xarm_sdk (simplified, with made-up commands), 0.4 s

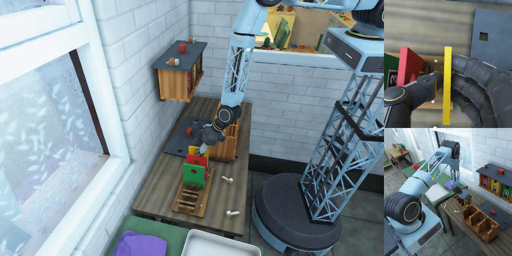R 738 234 155, 46 -8 -88, -12 -99 2, 5, tips 0 -17 176, 30 11 178, 0 12 178, -30 12 178. Base. Camera 675 1053 923, 9 -79 -61, -99 -12 0
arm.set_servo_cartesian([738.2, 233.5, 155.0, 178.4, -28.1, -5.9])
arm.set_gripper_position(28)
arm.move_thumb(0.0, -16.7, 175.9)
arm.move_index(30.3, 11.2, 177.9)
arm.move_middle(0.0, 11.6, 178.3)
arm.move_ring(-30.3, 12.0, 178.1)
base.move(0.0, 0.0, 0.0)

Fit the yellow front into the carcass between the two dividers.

arm.set_servo_cartesian([738.4, 233.6, 190.9, 178.4, -28.1, -5.9])
arm.set_gripper_position(0)
arm.move_thumb(0.0, 11.4, 161.1)
arm.move_index(30.3, -6.2, 171.3)
arm.move_middle(0.0, -2.4, 171.9)
arm.move_ring(-30.3, -2.1, 171.9)
base.move(-0.1, 0.0, 0.0)
